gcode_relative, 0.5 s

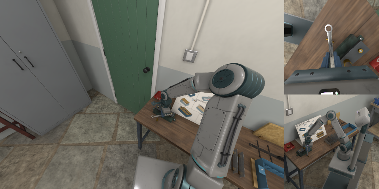R 486 92 72, 0 0 -100, 93 36 0, 13. Base. Camera 5 167 711, 72 14 -67, 19 -98 0

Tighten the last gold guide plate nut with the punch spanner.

G91 G1 X-5.1 Y48.9 Z15.9 A-0.1 B0.4 C-8.4 S0.0
M100 (base) -0.3 0.0 0.0
